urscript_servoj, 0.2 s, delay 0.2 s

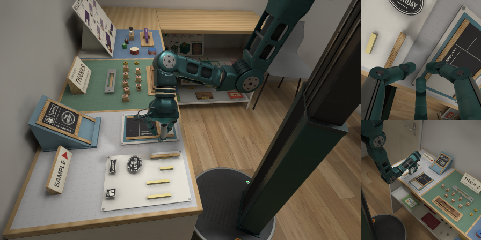R joints -29 6 102 38 -101 97, 357 220 917, 10 0 -100, 50 -87 5, 20, tips 0 -18 153, 16 9 152, -16 9 153. Torso joints 804. Base. Camera 152 683 1456, 21 -70 -68, -94 -35 7
servoj([-0.5006, 0.1013, 1.7840, 0.6680, -1.7637, 1.6928])
rq_move(220)
set_thumb([0.000, -0.018, 0.153])
set_index([0.016, 0.009, 0.152])
set_middle([-0.016, 0.009, 0.153])
set_torso([0.804])
set_base([0.000, 0.000, 0.0000])

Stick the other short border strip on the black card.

servoj([-0.5919, 0.1621, 1.6929, 0.6837, -1.8772, 1.5035])
set_middle([-0.016, 0.009, 0.152])
set_base([0.000, 0.000, -0.0002])
